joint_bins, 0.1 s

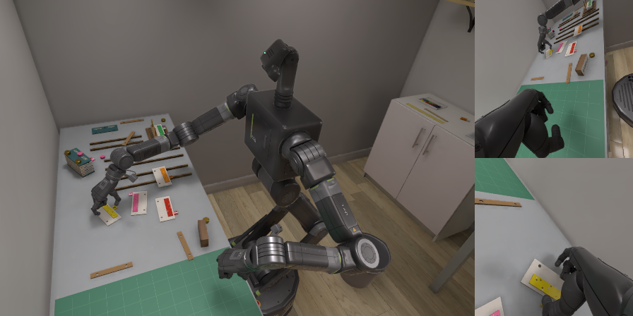R joints 55 15 -42 53 44 -55 -4, 663 -132 855, 3 1 -100, 90 42 3, 41, tips 15 9 117, 15 85 117, 6 44 75, -10 40 66, -21 39 60. L joints -13 59 27 117 88 -82 -35, 329 381 965, -1 0 -100, -64 76 1, 13, tips 17 -27 106, 17 -67 108, 6 -43 74, -10 -40 66, -21 -39 60. Torso joints 336. Base. Camera 576 853 1811, -35 -72 -61, -92 39 6

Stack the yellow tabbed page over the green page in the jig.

127 126 128 124 128 132 126 108 128 128 128 128 128 128 128 128 128 128 128 128 128 128 128 128 128 128 128 128 128 128 35 128 128 128 128 128 128 128 128 128 128 128 128 128 128 128 128 128 128 128
